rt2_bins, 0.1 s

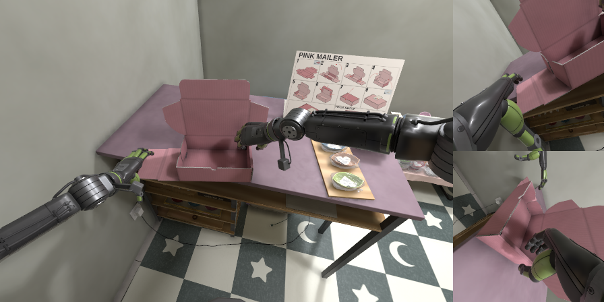R 588 -57 885, 51 -7 -86, 11 99 -1, 36, tips 16 24 124, 21 74 125, 4 75 125, -13 76 122, -27 77 109. L 484 296 823, 33 -15 -93, -94 -2 -33, 96, tips 15 36 107, 21 -130 108, 4 -130 109, -13 -130 105, -30 -124 85. Base. Head 3 46. Camera 76 6 1368, 71 3 -71, 5 -100 0

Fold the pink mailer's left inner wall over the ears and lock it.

0 127 134 131 131 146 126 150 128 128 128 128 128 128 128 128 128 128 128 128 128 128 128 115 132 123 133 118 132 0 128 128 128 128 128 128 128 128 128 128 128 128 128 128 128 128 128 128 128 128
